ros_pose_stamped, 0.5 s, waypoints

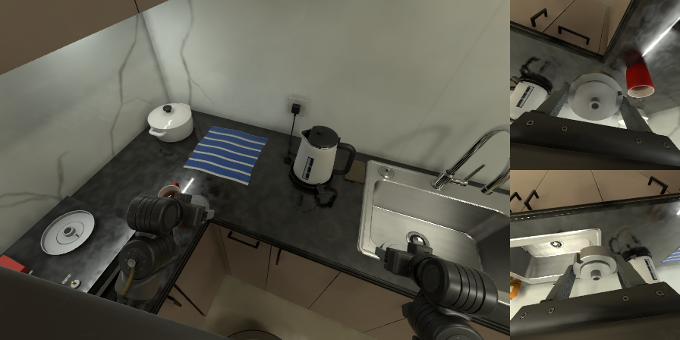R 422 -270 190, 56 0 -83, 0 100 0, 71. L 420 271 190, 56 0 -83, 0 100 0, 87. Base. Camera 127 19 771, 63 16 -76, 25 -97 0
right_pose: {position: {x: 0.4220, y: -0.2704, z: 0.1901}, orientation: {x: -0.002, y: 0.956, z: 0.000, w: 0.292}}
right_gripper: {position: 0.0712}
left_pose: {position: {x: 0.4200, y: 0.2705, z: 0.1898}, orientation: {x: 0.000, y: 0.957, z: -0.002, w: 0.292}}
left_gripper: {position: 0.0874}
base: {forward: 0.0000, left: 0.0000, turn_left: 0.000}

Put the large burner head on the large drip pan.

right_pose: {position: {x: 0.4215, y: -0.2703, z: 0.1912}, orientation: {x: -0.002, y: 0.956, z: 0.000, w: 0.293}}
right_gripper: {position: 0.0650}
left_pose: {position: {x: 0.4188, y: 0.2713, z: 0.1907}, orientation: {x: 0.000, y: 0.956, z: -0.002, w: 0.293}}
left_gripper: {position: 0.0813}
base: {forward: -0.0001, left: 0.0000, turn_left: 0.225}
